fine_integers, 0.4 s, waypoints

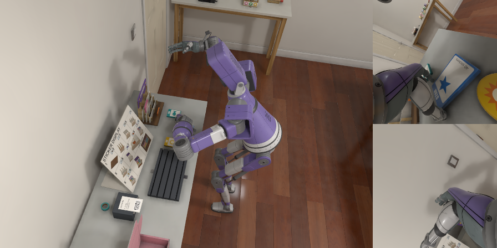R 458 -152 531, 58 81 6, 79 -54 -29, 96, tips 15 -12 123, 21 106 124, 4 106 125, -13 107 122. L 420 -16 17, 42 -1 -91, 1 100 -1, 54, tips 15 0 124, 15 -94 125, 6 -44 74, -10 -40 66. Base. Camera 206 1378 1675, 7 -65 -76, -99 -16 5
45810,-15166,53058,-16267,-5512,-14772,9600,1495,-1202,12307,2112,10564,12424,395,10633,12532,-1254,10668,12163,42036,-1596,1652,158,27059,-170,5426,1470,24,12431,1487,-9422,12541,649,-4382,7384,-992,-4027,6601,0,0,0

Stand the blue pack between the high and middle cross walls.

45800,-15164,53062,-16262,-5513,-14772,9600,1492,-1200,12307,2112,10562,12425,393,10631,12533,-1256,10666,12164,42093,-1583,1501,154,27051,-170,4706,1476,-637,12459,1492,-8873,12569,649,-4383,7364,-992,-4028,6582,0,5,1
